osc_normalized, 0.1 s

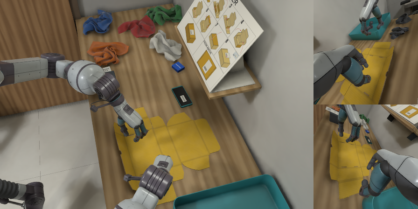R 700 -196 133, 0 0 -100, 55 83 0, 26, tips 24 26 134, 25 91 135, 8 54 93. L 634 42 113, -4 -9 -100, -75 66 -3, 30, tips 21 -33 153, 30 -83 154, 6 -83 154. Base. Camera 549 -699 1239, 16 61 -78, 96 -26 0

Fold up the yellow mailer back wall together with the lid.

[0.035, -0.016, 0.000, 0.001, -0.001, 0.054, 0.56, 0.000, 0.000, 0.000, 0.000, 0.000, 0.000, 0.000, 0.000, 0.000, -0.031, 0.013, 0.015, 0.015, -0.037, 0.107, 0.48, 0.000, 0.000, 0.000, 0.000, 0.000, 0.000, 0.000, 0.000, 0.000, 0.000, 0.000, 0.000]
